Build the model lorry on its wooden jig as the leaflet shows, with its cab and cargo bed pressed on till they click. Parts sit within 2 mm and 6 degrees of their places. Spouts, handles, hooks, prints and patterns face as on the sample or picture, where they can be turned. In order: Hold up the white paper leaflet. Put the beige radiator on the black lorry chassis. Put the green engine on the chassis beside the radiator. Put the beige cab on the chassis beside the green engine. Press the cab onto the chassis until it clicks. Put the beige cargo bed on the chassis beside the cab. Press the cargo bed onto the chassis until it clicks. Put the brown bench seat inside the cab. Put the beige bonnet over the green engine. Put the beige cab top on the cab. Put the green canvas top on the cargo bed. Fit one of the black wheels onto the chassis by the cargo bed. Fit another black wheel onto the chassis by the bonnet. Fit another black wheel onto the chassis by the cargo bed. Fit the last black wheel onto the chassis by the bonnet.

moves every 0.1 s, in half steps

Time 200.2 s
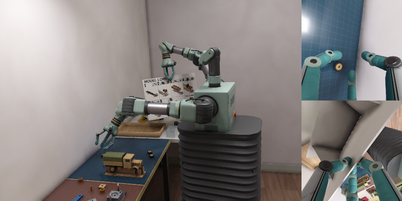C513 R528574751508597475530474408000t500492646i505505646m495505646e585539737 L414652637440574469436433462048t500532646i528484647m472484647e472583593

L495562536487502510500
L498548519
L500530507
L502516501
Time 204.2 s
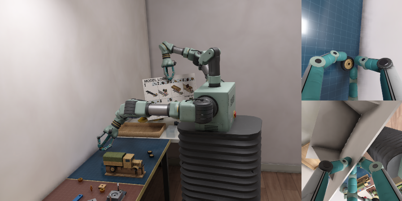C513 R528574751508597475530474408000t500492646i505505646m495505646e585539737 L413653638442576472434435462023t500514642i522492645m479492645e472584592

L511392383567512445500
L515404371575512441500
L520422364581506439500
L523436360584496438500
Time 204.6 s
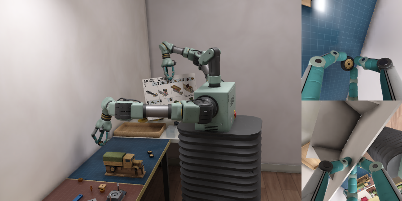C513 R528573751508597475530474408000t500492646i505505646m495505646e585539737 L415639621468594507417475449023t500514642i522492645m479493645e467578554

L528452356584484435500
L534464355581474433500
L541478356574466428500
L550492355568460423500
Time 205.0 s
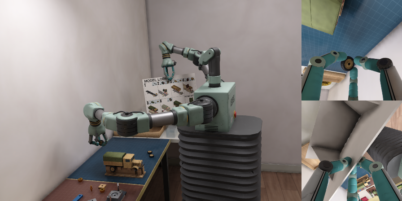C513 R528573751508597475529474408000t500492646i505505646m495505646e585539737 L421633600498589546425529441023t500514642i522492645m479493645e474586524

L560506357556458422500
L572518359545458424500
L587534368528460433500
L602548379512462444500
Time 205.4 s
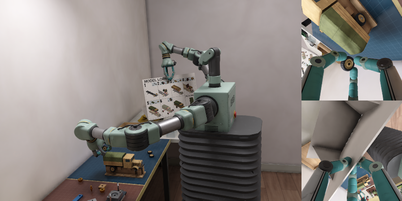C513 R528573751508597475530474408000t500492646i505505646m495505646e585539737 L432635579517570570460569440023t500514642i522492645m479493645e485594506

L615566397503470460500
L624578416498480473500
L627586438
L623586457498496493500
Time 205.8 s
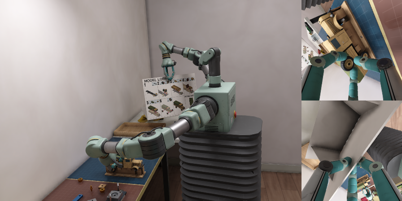C513 R528573751508597475530474408000t500492646i505505646m495505646e585539737 L448645565519566573480575437023t500514642i522492645m479493645e501595490

L608580473
L590568487
L565554497
L546540502
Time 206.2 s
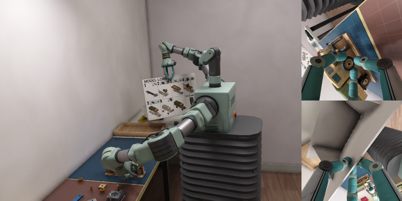C513 R528573751508597475530474408000t500492646i505505646m495505646e585539737 L465659561520566572482575436023t500514642i522492645m479493645e509594484

L528526503
hold
hold
hold
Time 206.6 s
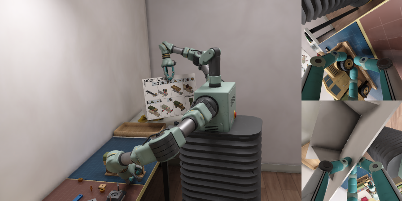C513 R528573751508597475530474408000t500492646i505505646m495505646e585539737 L468662562520566572482575436023t500514642i522492645m479493645e510595483

hold
hold
hold
L502498501
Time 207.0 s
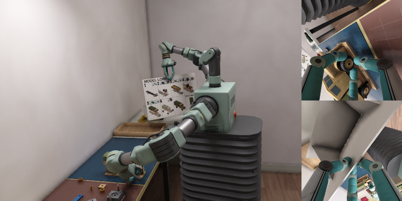C513 R528573751508597475530474408000t500492646i505505646m495505646e585539737 L468662562520566572482575436023t500514642i522492645m479493645e510595483

L500498503
hold
hold
hold
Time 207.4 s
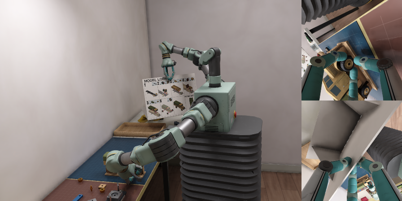C513 R528573751508597475530474408000t500492646i505505646m495505646e585539737 L468663562520566572482575436023t500514642i522492645m479493645e510595483

L503496502
L504496505499502502500
L504496508
L504498508
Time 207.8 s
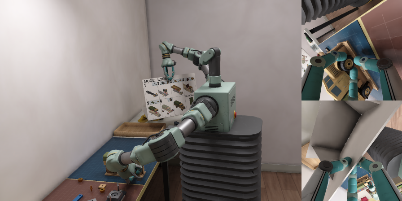C513 R528573751508597475530474408000t500492646i505505646m495505646e585539737 L468662563520566572482575436023t500514642i522492645m479493645e510595484

L504498508
L504498508
L506496509
L506496512
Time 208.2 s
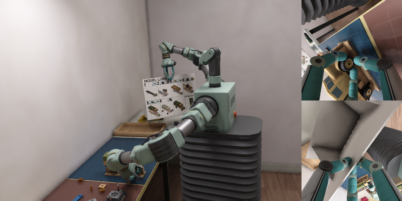C513 R528573751508597475530474408000t500492646i505505646m495505646e585539737 L469662564520567572481575436023t500514642i522493645m479494645e509595484

L506496512
L505496514
L506496512
hold
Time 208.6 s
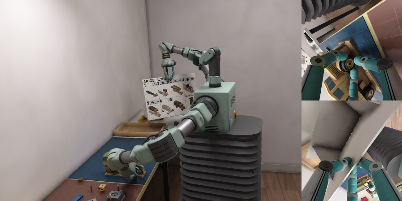C513 R528573750508597476530474408000t500492646i505505646m495505646e585539737 L469662566520567572481575436022t500514642i522494644m479495645e509595484

hold
hold
L501498498
L500500493
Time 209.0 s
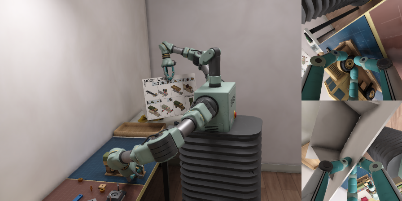C513 R528573751508597475530474408000t500492646i505505646m495505646e585539737 L469662566520567572481575436022t500514642i522494645m479495645e509595484

hold
hold
hold
hold
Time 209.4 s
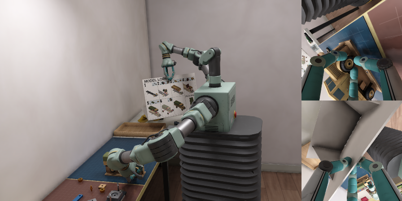C513 R528573751508597475530474408000t500492646i505505646m495505646e585539737 L469662566520567572481575436022t500514642i522493645m479494645e509595484

hold
hold
L501498496
hold
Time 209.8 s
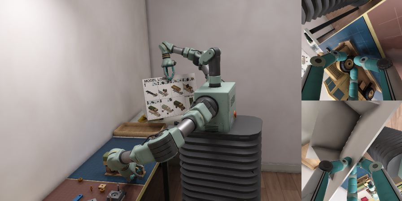C513 R528573751508597475530474408000t500492646i505505646m495505646e585539737 L469662566520567572481575436022t500514642i522493645m479494645e509595484

hold
hold
hold
L502502494i488503495m511503495
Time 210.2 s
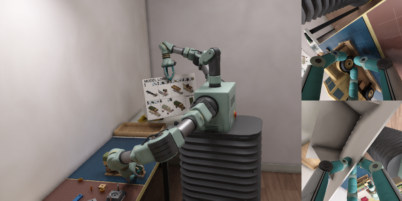C513 R528573751508597475530474408000t500492646i505505646m495505646e585539737 L469662566520567572481575436023t500514642i522493645m479494645e509595484

L500504493t500504501i492501497m507500497
L500504493t500511503i499497500m500496500
Lt500516504i505494502m495493502
Li505493502m495493502
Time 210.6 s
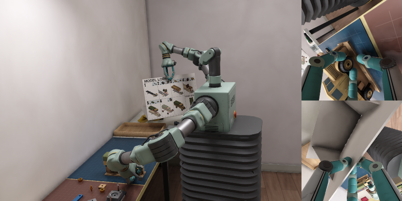C513 R528573751508597475530474408000t500492646i505505646m495505646e585539737 L469663565520567572481575436033t500524645i523490646m477490646e509595484

Li504493501m495493501
L503498500i502497500m498496500
Lm500499500
Li500501500
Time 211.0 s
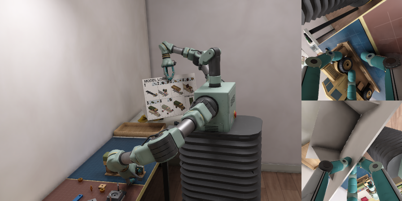C513 R528573751508597475530474408000t500492646i505505646m495505646e585539737 L469663565520567572481575436045t500530647i527484646m473485647e509596484

hold
hold
hold
hold
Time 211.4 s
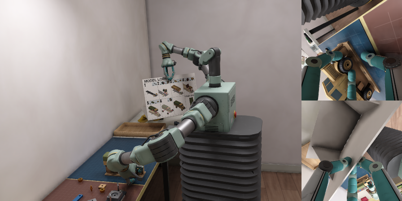C513 R528573751508597475530474408000t500492646i505505646m495505646e585539737 L469663565520567572481575436045t500530647i527485647m474485647e509596484

L502496501
hold
hold
hold
hold
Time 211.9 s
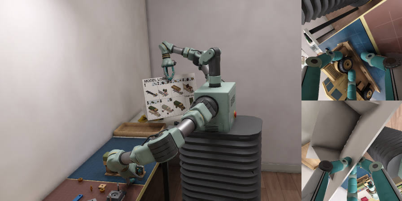C513 R528573751508597475530474408000t500492646i505505646m495505646e585539737 L469663565520567572481575436044t500530647i527485647m474485647e509596484

L502496491500498500500m499499500
L499494484501498498500
L498492476
L496492475503498500500
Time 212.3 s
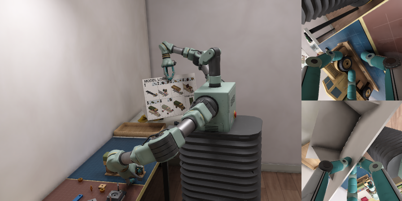C513 R528573751508597475530474408000t500492646i505505646m495505646e585539737 L468663563520566572482575436045t500530647i527485647m473485647e510595484

L497492480
hold
hold
hold
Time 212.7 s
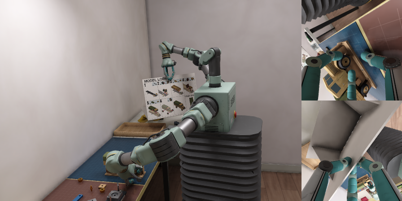C513 R528573751508597475530474408000t500492646i505505646m495505646e585539737 L468662561520566573483575437045t500530647i527485647m473485647e511594483

Lm501500500
hold
Lt500496500i496502500m504502500
Lt500495500m504503500
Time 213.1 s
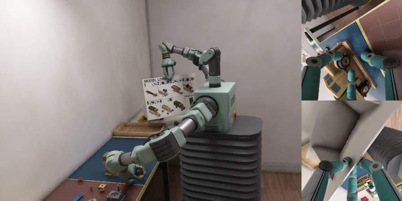C513 R528573751508597475530474408000t500492646i505505646m495505646e585539737 L468662561520566573483575437043t500530647i526485647m474485647e511594483

L503496500t500495500i496502500m505503500
Lt500495500i496502500m505503500
Lt500495500i496502500m505503500
L503496500t500495500i496502500m505503500
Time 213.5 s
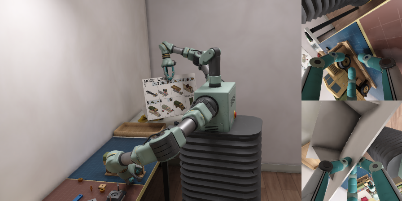C513 R528573751508597475530474408000t500492646i505505646m495505646e585539737 L468662561520566573483575437030t500523647i521488647m480489647e511594483

Lt500495500i496503500m505503500
Lt500495500i496503500m505503500
Lt500495500i496503500m505503500
L503496500t500495500i495502500m505503500
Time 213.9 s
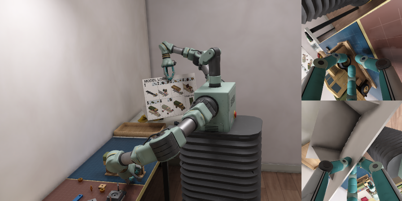C513 R528573751508597475530474408000t500492646i505505646m495505646e585539737 L468662561520566573483575437018t500516647i517491647m486492647e511594483

Lt500495500i495502500m505503500
Lt500495500i495502500m505503500
Lt500495500i495503500m505503500
Lt500495500i495503500m505503500
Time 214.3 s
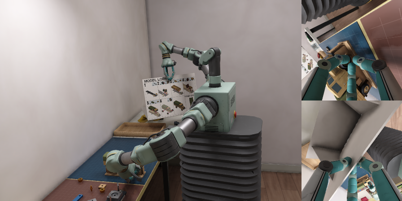C513 R528573751508597475530474408000t500492646i505505646m495505646e585539737 L468661561520566573483575437006t500510647i511493647m491495647e511594483

L502496501t500495500i495503500m505503499
L502496504t500495500i495503500
L504498508t500499499i498501499
L508498513t500495497i494504496m508505496
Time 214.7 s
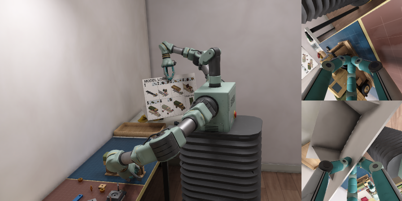C513 R528573751508597475530474408000t500492646i505505646m495505646e585539737 L468661562520566573483575437000t500507648i508495648m493496648e511594483

L508498519i494504496
L507496520
L506496519
L506496522t500494498
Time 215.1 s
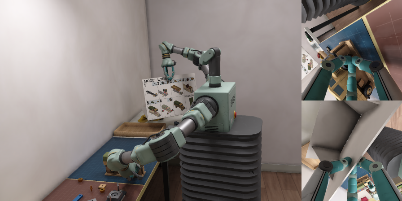C513 R528573750508597476530474408000t500492646i505505646m495505646e585539737 L469661564520566573483575437000t500508647i507497647m494498647e510595483

L509496524
L510496527t500495498m506502497
L511494528
L512494534
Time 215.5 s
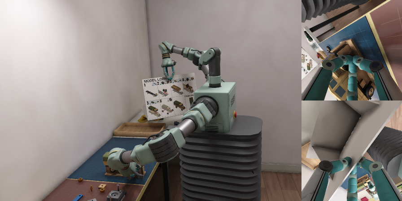C513 R528573750508597476530474408000t500492646i505505646m495505646e585539737 L469661566519566573483575436000t500509648i507499646m495500646e510595483

L512496537t500494496m505499498
L512496537
L511498531m505496499
L510498520i496496500
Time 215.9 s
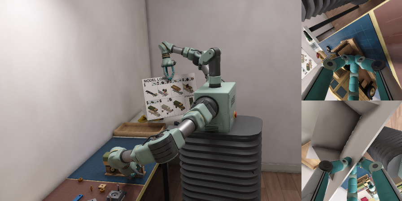C513 R528573750508597476530474408000t500492646i505505646m495505646e584539737 L469661567519566572483575436002t500513648i506504644m495504644e510595484

L507500508t500491496m504493500
L504500495t500492496
L501500486i497495500m503494500
L498496479
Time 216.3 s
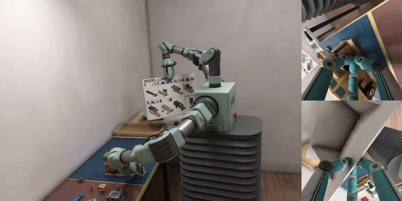C513 R528574751508597475529474408000t500492646i505505646m495505646e585539737 L469661566520566572483575436000t500512647i506501645m495501645e510595484

L494488471i498498499
L492478464t500495498m502498499
L493472460
L493476470
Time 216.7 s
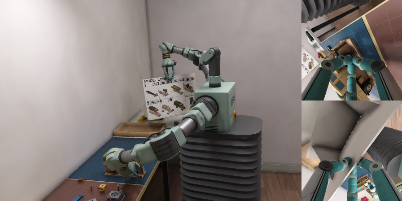C513 R529573751508597475529474408000t500492646i505505646m495505646e585539737 L468659562520566573483575437000t500509647i507498645m494497646e511593483

L497484480
hold
Lt500499500i500500501m499498501
hold
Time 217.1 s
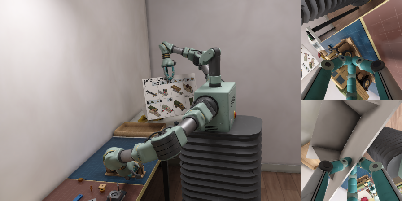C513 R528573751508597475530474408000t500492646i505505646m495505646e585539737 L467657559520566573483575437000t500509647i507498646m494496646e512593482

Lt500498500i499500501
L503494500t500501499i502499500m497498500
L507480498t500507500i507496500m493496500
L514458498500502503500t500517500i515492500m485492500
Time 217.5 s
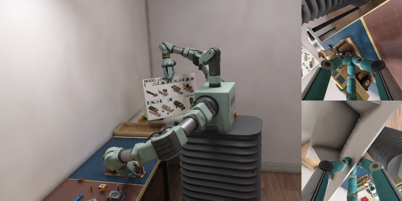C513 R528573751508597475530474408000t500492646i505505646m495505646e585539737 L468656559520566573483575437005t500511647i510496647m491494646e513592482

L525430504503512512500t500522500i519489500m481490500
L535410516507524528500i515491500
L542404537512542547500i509494500m491495500
L545410559517556563500
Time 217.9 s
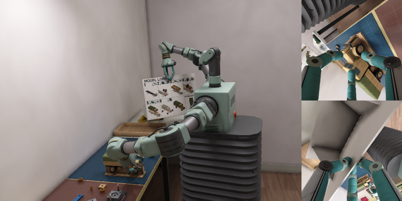C513 R528573751508597475530474408000t500492646i505505646m495505646e585539737 L472645561519566573467574441046t500532647i527486647m473484646e517588479

L543428580518566576500
L539446592520570583500i500499500
L534464601521572586500
L529478607519572587500t500499500e447520530
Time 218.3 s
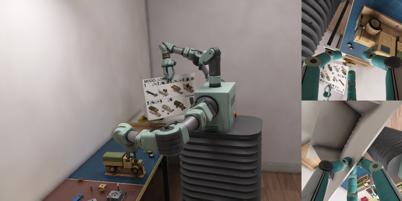C513 R528573751508597475530474408000t500492646i505505646m495505646e585539737 L478635575518567572422554469049t500533647i528484647m472483647e515588480

L529490612518572589500i499500500m501501500e434524541
L526500615518572589500e426528552
L525508616517572588500e420532560
L521514618515572586500e413536572
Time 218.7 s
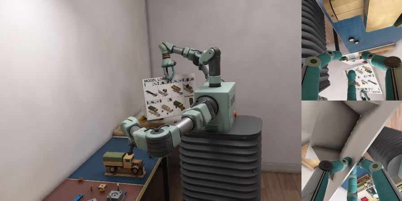C513 R528574751508597475530474408000t500492646i505505646m495505646e585539737 L481635593514568572401512509047t500532647i528484647m472484646e504592487

L520520620514572588500e410536583
L518526619512572587500
L518534619512572587500
L518538619511570586500
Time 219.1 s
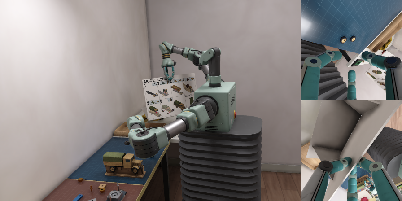C513 R528573751508597475530474408000t500492646i505505646m495505646e585539737 L484640612511569572418466545047t500532647i528484647m473484646e491598500

L515546619511570586500
L514550618509568584500
L513556612506566582500
L513562602505562576500e449532614
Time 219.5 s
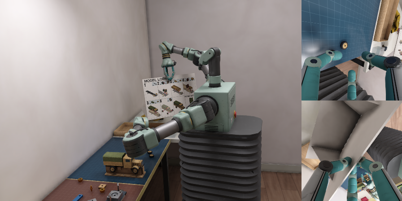C513 R528574751508597475530474408000t500492646i505505646m495505646e585539737 L486648631506569572463435566047t500532647i528484647m473484646e479605518

L511564586503548562500
L508564569502534547500
L506556545
L505546524502510514500
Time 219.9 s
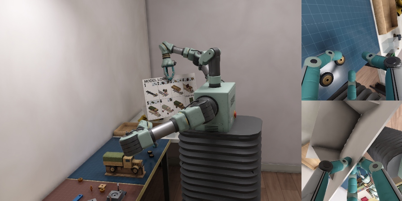C513 R528574751508597475530474408000t500492646i505505646m495505646e585539737 L487658643502570572499428570047t500532647i528484647m473484646e475610532

L502530507
L502514501
hold
hold
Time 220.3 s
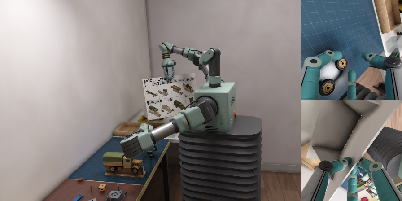C513 R528573751508597475530474408000t500492646i505505646m495505646e585539737 L487662645502569572502428569047t500532647i528484647m473484646e475613533

hold
hold
hold
hold
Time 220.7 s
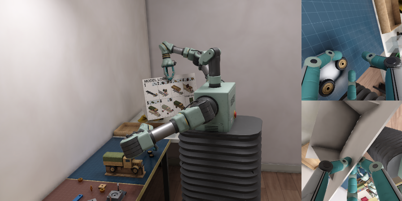C513 R528574751508597475530474408000t500492646i505505646m495505646e585539737 L487662645502569572502428569047t500532647i528484647m473484646e475613533

L501496496
hold
hold
hold
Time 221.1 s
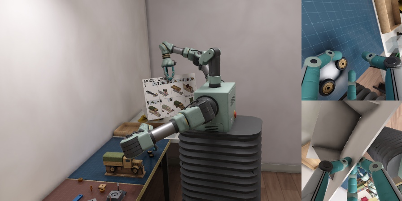C513 R528574751508597475530474408000t500492646i505505646m495505646e585539737 L487662645502569572502428569047t500532647i528484647m473484646e475613533

L501506496
L501512496
L501518496
L502518497
